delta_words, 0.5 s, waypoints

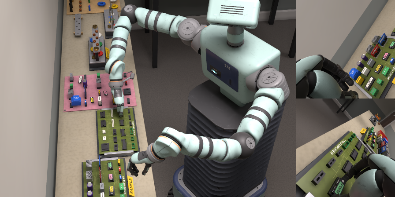R -122 1328 1382, -2 100 -1, 11 -1 -99, 15, tips 13 20 104, 13 58 105, 6 37 53. L -25 1135 893, 0 100 0, 99 0 -14, 10, tips 13 -28 105, 18 -51 105, 4 -51 106. Base. Camera 2160, 0 67 74, 100 0 0

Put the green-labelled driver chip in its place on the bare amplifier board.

R up 1 open 7t500496500i500504500m500500501 L right 0 close 1i500500501m500500500 B500500500
